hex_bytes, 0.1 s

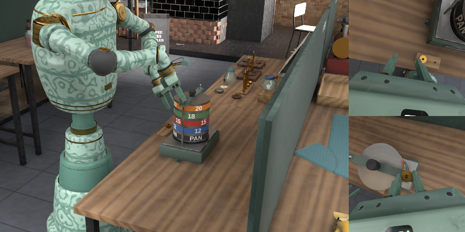R 46 604 1606, 50 86 7, 12 1 -99, 29. L -4 785 1967, 46 87 -19, -39 1 -92, 49. Base. Camera 888, 1 39 92, 100 -2 0

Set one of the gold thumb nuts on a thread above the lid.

7EE801824800800800FFF8008008008008008008F0800800800
